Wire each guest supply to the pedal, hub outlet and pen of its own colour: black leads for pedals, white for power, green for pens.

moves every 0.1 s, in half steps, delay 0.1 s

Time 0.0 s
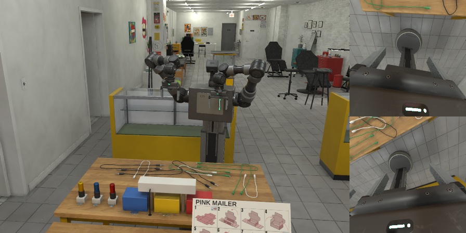C517 R495622766500600500404500528110e461556820 L582638761500600500404500528110e643562740

hold
B500500496
B500500485
B500500470
R497500503 B500500456
B500500445
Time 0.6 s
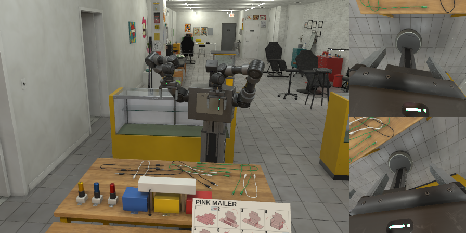C517 R491622772500600500406500534110e460556825 L578638760500600500406500534110e639562737

R495500504 B500500436
L496500502 B500500431
B500500427
B500500426
B500500430
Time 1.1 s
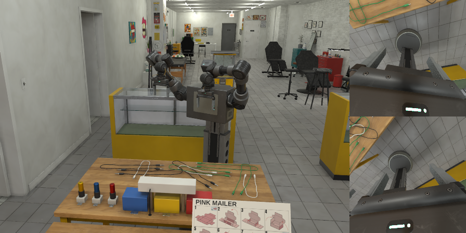C517 R476622800500600500419500558110e461556862 L556638765500600500419500558110e606562726

B500500437
B500500447
B500500458
L504500498 B500500472
R503500497 B500500487
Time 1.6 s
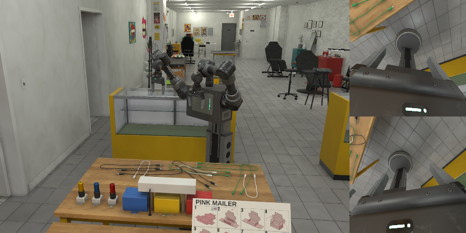C517 R470622821500600500431500572110e467556884 L542638772500600500431500572110e585562723

R502500495 L503500497 B504500497
L503500497 B512500501
L500500496 B523500501
B535500501
B545500501
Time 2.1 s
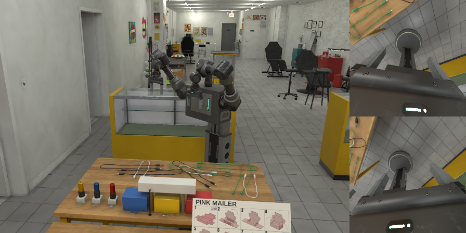C517 R465621815500600499431500573110e461556878 L537637766500600500431500573110e578562717

B552500501
B558500501
B563500501
B566500501
B567500501
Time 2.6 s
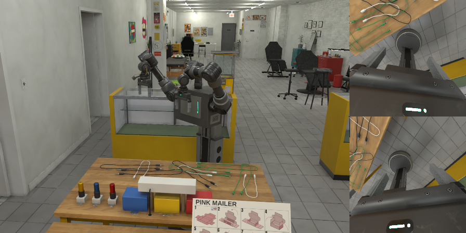C517 R441622792500600500431500572110e438556856 L513637743500600500431500572110e555562695

B566500501
B562500501
B557500501
B551500501
B542500501
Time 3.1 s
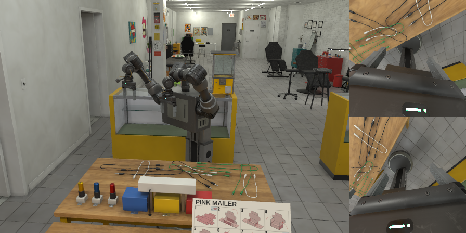C517 R417622769500600500431500572110e414556833 L489638720500600500431500572110e532562672

B531500500
B521500500
hold
B502500505
B499500514
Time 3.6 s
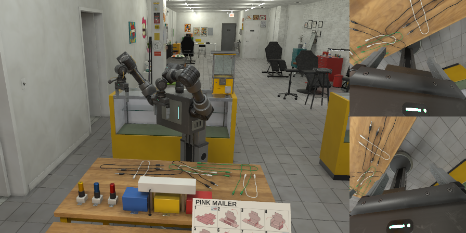C517 R409622762500600500430500572110e407556826 L482638713500600500430500572110e526562666

B500500527
B500500540
R499502492 L499502494 B500500551
R501500493 B500500559
B500500566
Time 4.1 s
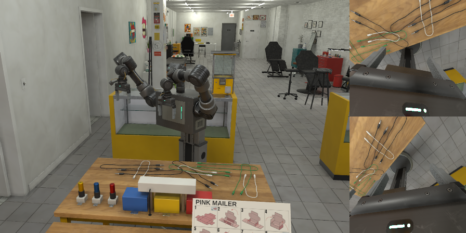C517 R413622747500600500422500562110e403556813 L492638709500600500421500562110e539562667

L505498502 B500500573
B500500577
R501500497 B500500578
B500500576
B500500575
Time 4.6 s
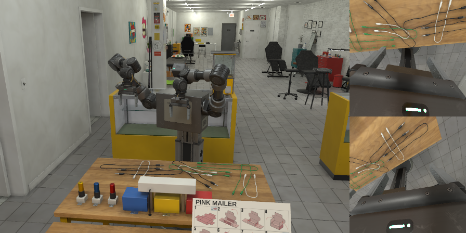C517 R428622718500600500408500538110e399556779 L514637704500600500407500538110e569562675

B500500570
B500500562
R499500503 B500500554
B500500545
R496500502 B500500534
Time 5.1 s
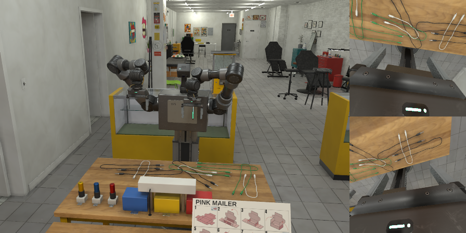C517 R446622698500600500401500515110e404556748 L533637704500600500401500515110e595562690

L496500500 B500500522
hold
R497500503
hold
hold
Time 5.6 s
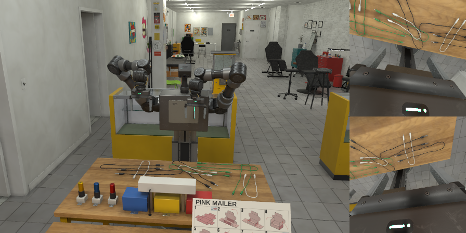C517 R450622694500600500400500510110e406556740 L537637705500600500400500509110e601562696

hold
hold
hold
R500492500e500492500 L500492500e500492500
R498476501e500476500 L498476501e500476500
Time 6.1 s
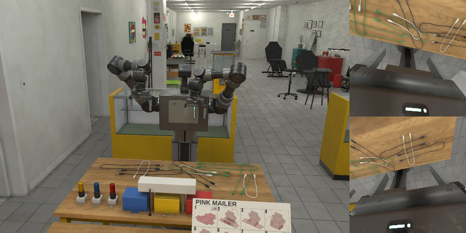C517 R450621694500600500400500510110e406556740 L537637704500600500400500510110e601561696

R500460500e500460500 L500460500e500460500
R501448502e503452501 L501448502e501452502
R501442502e505450502 L501442502e502450505
R500448500e503452503 L500448500e502452504
R500454500e501454502 L500454500e500454500
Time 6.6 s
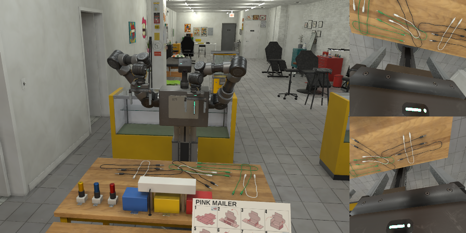C517 R450609694500600500400500510110e407545741 L537625705500600500400500510110e601550696

R500458500e499456498 L500458500e499456498
R500464500e496460495 L500466500e498460495
R500478500e494472496 L500480500e498472495
hold
hold
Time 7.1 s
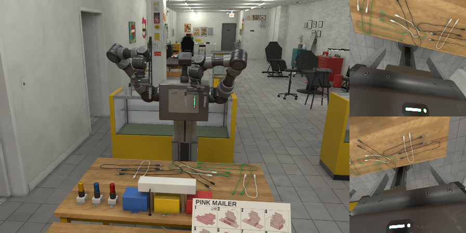C517 R450602694500600500400500510110e406537740 L537618705500600500400500509110e600542695

hold
hold
hold
R499504498500496500500 L505504496500498500500
R497510497500492500495e498498505 L508514490498494501495
R491520495500488500500 L515526480498488501500
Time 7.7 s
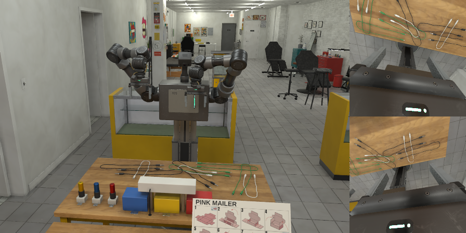C517 R450603694500600500400500507110e406537740 L538619704500600500400500508110e601543695

R488528492498482501490 L520538471497484499489e514514487
R483538488497474499500 L527550462496480500500e517520484
R478544486497468499493 L532560455496476500492e520532476
R476552485497464499500 L538572448494470501500e523542468
R475558483498460501494 L542578442493468499492e521534478
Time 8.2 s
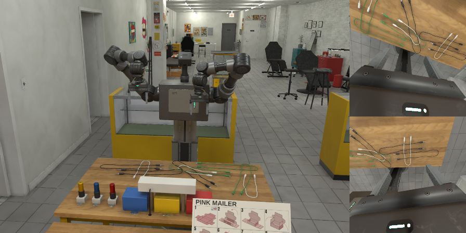C517 R445613691501600498401500484093e401541738 L544632694500600496401500489091e606550689

R475560483497458499500 L544582438493466499500e518534477
R473560484496458500493 L547582439493466499493e517546470
R473560484495458498500 L546582442492466497500e518556463
R473560484497458499493 L547582444492466497492e515552469
R473560484497458499500 L547582453494466496500e512550473
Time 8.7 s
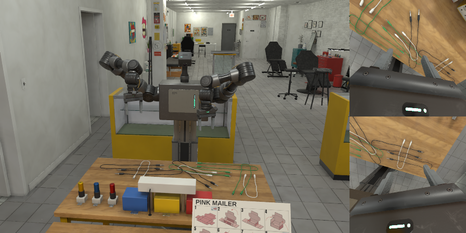C517 R438628687503600496414500449073e393550734 L556654679504600491408500460068e610562682

R475558483497458499494 L549582462494466496492e514552472
R475560487497458499500 L550584480492464497500e514558472
R474560490497458497493 L552584494492464497492e514560474
R474560496497458497500 L556586512494464496500e513564476
R475558498497458497493 L556586523495466494491e509564476
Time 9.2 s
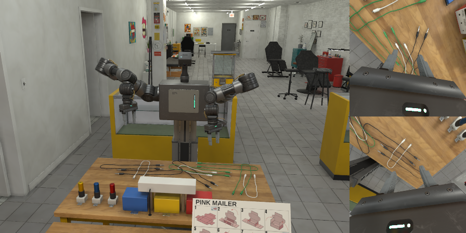C517 R433642684506600496435500424060e388558732 L567673674509599489423500437052e613573676

R477560502499458498500e470554492 L559586533495464494500e505568478
R476560504499458498494e466558493 L559586537495464494492e505572478
R476560504499458498500 L559588539496464495500e505578482
R476560506498458496493 L558586540496466495494
R476560506498458496500 L555580539496468495500
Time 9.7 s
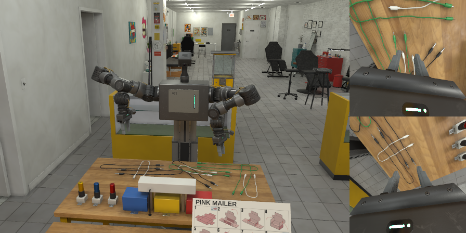C517 R426659685510600498470501404040e380573730 L583697683518598489449500414029e615595670

R477560508498458496493e474556501 L549570535498470495496
R475560507499458498500e476556500 L541560528498474495500
R475560507499460498495 L531548521498480496500
R476556506499462498500 L522534514498486496500
R481550506499464498496e484542503 L516522510499490498500
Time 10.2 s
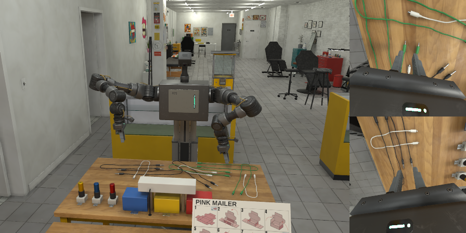C517 R420673686512599500502500400028e375583730 L592711689524597491466500406025e618608669

R484540507499470498500
R485534505499476498500 L503504503500498500497
R490522502499484498500 L500500500500500500497
R495516502500490500500 L500500500500500500497
hold
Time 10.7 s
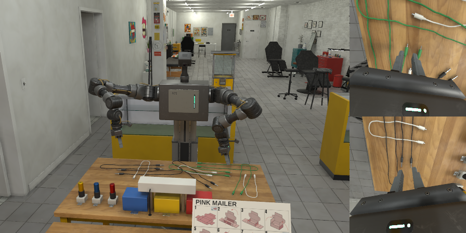C517 R417682687514599503524500403024e373591731 L594713690525597492469500405022e619611670

R500502500500498500500
hold
hold
hold
hold
L498508501498500496500
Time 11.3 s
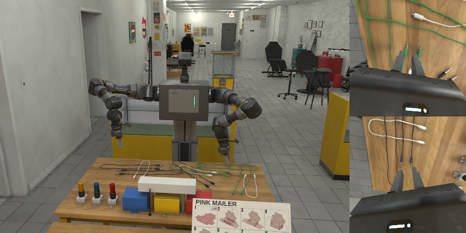C517 R417682687514599503525500403024e373591731 L594713690525597492469500405022e619611670

L498516501499500492500
L496530502496500486500
L496540502494500483500
L495550504494500483500e408548482
L499550503494500483500e407538485
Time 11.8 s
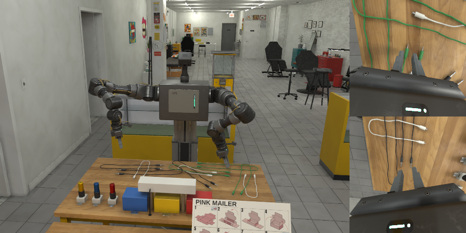C517 R417682687514599503525500403024e373591731 L593721691535593489469500405022e603620666

L499542503497500488500e431532494
L501532502
L501520502499500498500
L502512499
L500506500
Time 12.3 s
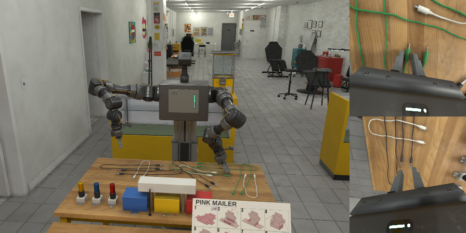C517 R417682687514599503525500403024e373591731 L593728691540591487469500405022e595625665

hold
hold
L500500500500500500478
hold
hold
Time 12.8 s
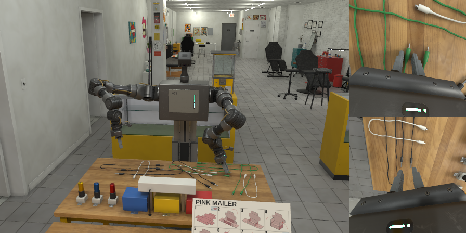C517 R417682687514599503525500403024e373591731 L593729691540591487469500405022e594626665

hold
hold
hold
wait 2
L500492500
L496484500
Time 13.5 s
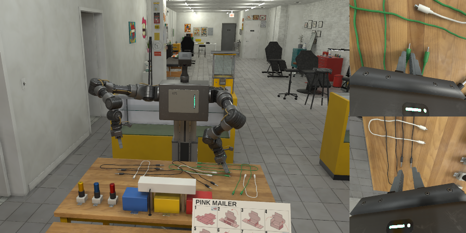C517 R417682687514599503525500403024e373591731 L593728691540591487469500405011e594626665

L485472500501496502500
L470462502499492503500
L450450505498486505500
L429442508498480505500
L414436508499476507500e424426497
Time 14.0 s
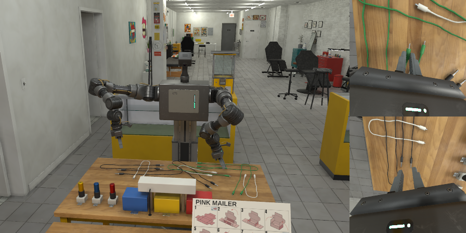C517 R417682687513599503525500403024e373591731 L584718692538592490478498402011e587617664

L405436508499474507500e416412503
L401436510500474509500e425414510
L399438510500472509500
L401438510499472512500
L401438510499472512500
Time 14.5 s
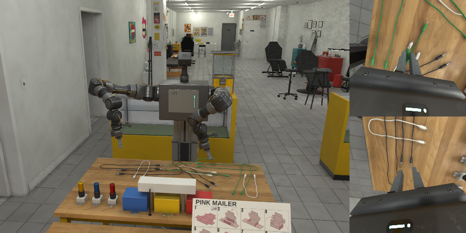C517 R416682687514599503525500403024e373591731 L559702694533594497502496400011e570597666

L401438510499474512500
L400438508500474509500
L400438508500474509500e465446520
L400438508499472512500e465448525
L399436510499472512500
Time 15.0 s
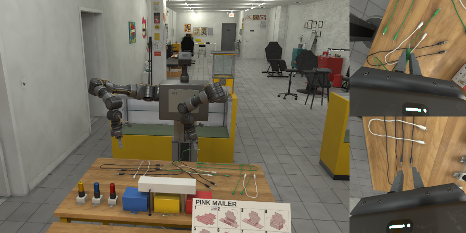C517 R416682687514599503525500403024e373591731 L534686696525597502525496403011e561583671

L401438510500472511500
L401436510501474513500
L403436509499474513500
L409432508499474513500
L420426508501472513500
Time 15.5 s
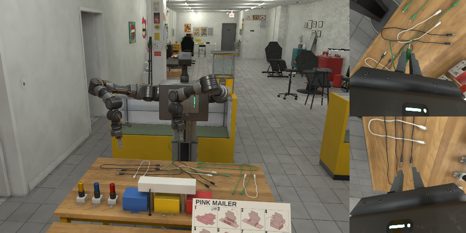C517 R417682687514599503525500403024e373591731 L509670699514599507547500412011e554574677

L441416505501474513500
L460408505499474513500
L481396502500474515500
L494388501500474515500
L502384499500474515500e562438520
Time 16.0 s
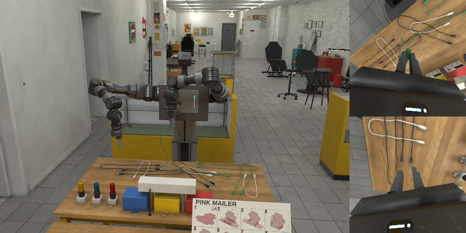C517 R416682687514599503525500403024e373591731 L500645700500600509566507425011e560562681

L502382499500474515500e562438525
L499382503499474518500e561444527
L497384503500474520500
L497384503498476521500
L495382504497476523500
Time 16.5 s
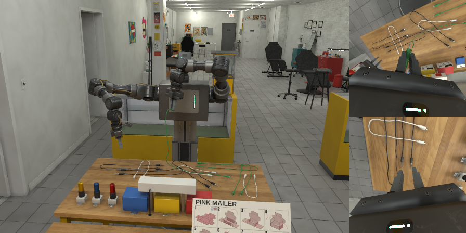C517 R416682687514599503525500403024e373591731 L500619700484598507578517440011e572551687

L494382507495476527500
L493382510494474529500
L492380510494474531500
L492382510495476533500
L491380509498478534500
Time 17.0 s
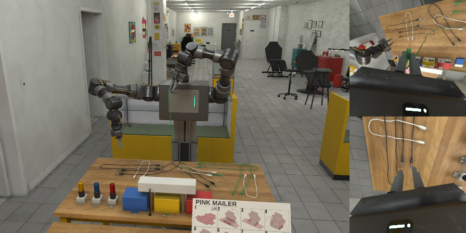C517 R417682687514599503525500403024e373591731 L498586702458590496583537458011e588540696

L491380509498478534500e542470538
L491380509498478534500
L492382510498480534500
L492380510499480536500
L491380509499480536500
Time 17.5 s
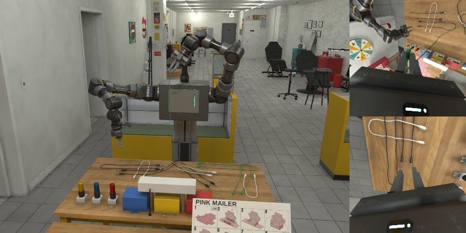C517 R417682687514599503525500403024e373591731 L496556705435574485575560472011e596533706

L491384509500482535500
L493390508500484533500
L493398508501486532500
L493404508501488530500
L494414505502490528500
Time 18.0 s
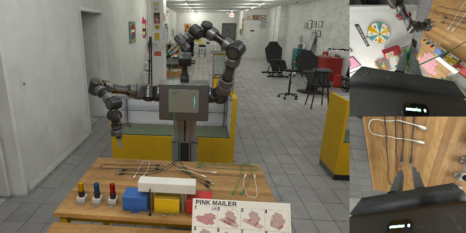C517 R417682687514599503525500403024e373591731 L494531706421556476560578482011e599530712

L494422505502492523500
L494426505502492523500
L494428507502492523500
L494428507502492523500
L496426506502494523500
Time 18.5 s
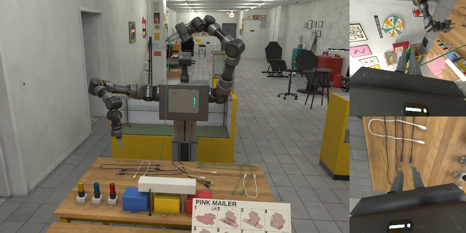C517 R417682687514599503525500403024e373591731 L492512708413539471544589487011e598527717

L496426506502494523500
L495428504502494523500
L495436504502496523500
L495446504502496519500
L497458503502498514500
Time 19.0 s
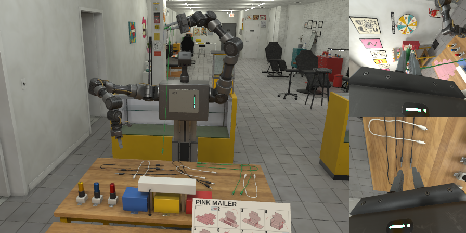C517 R417682687514599503525500403024e373591731 L491494709408521467525596491011e596524722

L499472503501498508500
L501486502
L500496500499500503500
hold
L502500499
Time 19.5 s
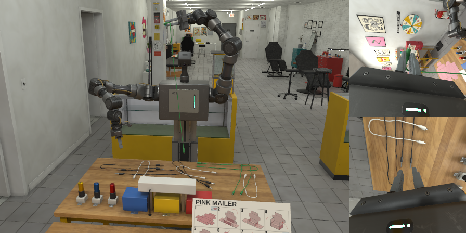C517 R417682687514599503525500403024e373591731 L490490710407517467521597492011e595524723

hold
hold
hold
hold
L501500502
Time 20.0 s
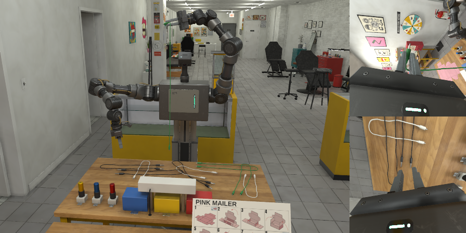C517 R417682687514599503525500403024e373591731 L491490710407517467521597492011e595524723

hold
hold
hold
hold
hold
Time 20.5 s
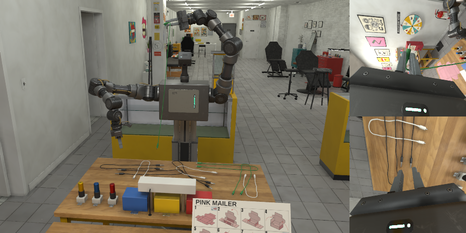C517 R417682687514599503525500403024e373591731 L491490710407517467521597492011e595524723

hold
hold
hold
hold
hold
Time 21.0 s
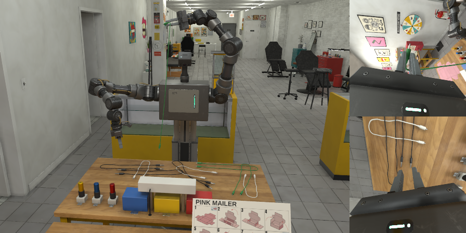C517 R417682687514599503525500403024e373591731 L491490710407517467521597492011e595524723

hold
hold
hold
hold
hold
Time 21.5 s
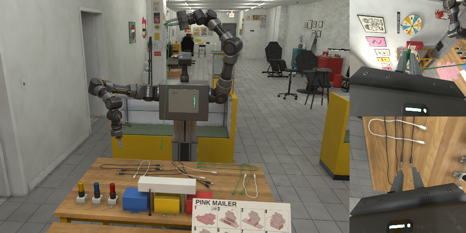C517 R417682687514599503525500403024e373591731 L491490710407517467521597492011e595524723

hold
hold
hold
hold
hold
